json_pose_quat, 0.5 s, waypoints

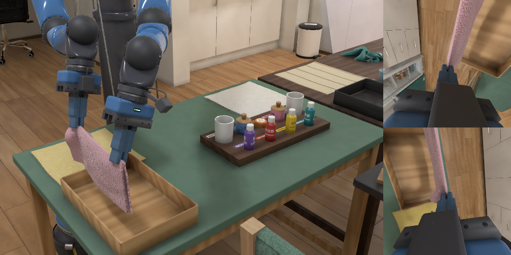R 663 114 982, 42 -3 -91, 67 -66 33, 5. L 805 258 980, 42 -20 -89, -64 63 -44, 5. Base. Camera 1574 512 1458, -88 -11 -46, -12 99 -1
{"right": {"position": [0.663, 0.114, 0.982], "rotation": [0.103, 0.892, 0.396, 0.190], "gripper": 0.005}, "left": {"position": [0.805, 0.258, 0.980], "rotation": [0.156, -0.389, 0.890, -0.178], "gripper": 0.005}, "base": [0.000, 0.000, 0.000]}

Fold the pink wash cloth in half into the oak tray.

{"right": {"position": [0.662, 0.114, 0.974], "gripper": 0.006}, "left": {"position": [0.805, 0.258, 0.972], "rotation": [0.157, -0.388, 0.890, -0.178]}}
